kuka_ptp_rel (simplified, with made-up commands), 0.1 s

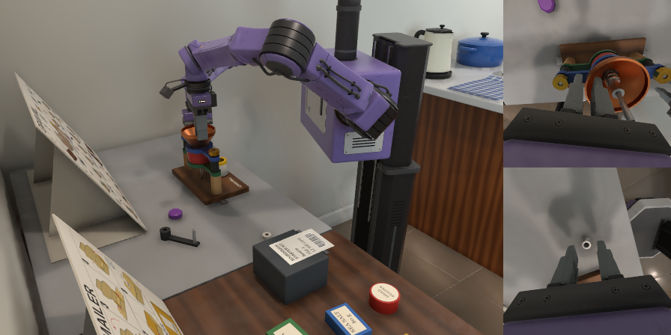R joints 102 56 72 112 -58 -96 -14, 469 -220 48, 0 0 -100, -99 -14 0, 33. L joints 131 19 61 97 -26 -90 -83, 465 37 183, 0 0 -100, 14 -99 0, 17. Torso joints 648. Base. Camera 489 1142 613, -13 -89 -44, -99 16 -2

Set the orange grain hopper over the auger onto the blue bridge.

L: PTP_REL {A1 0.50, A2 -0.03, A3 0.22, A4 -0.42, A5 0.88, A6 -0.82, A7 0.03}
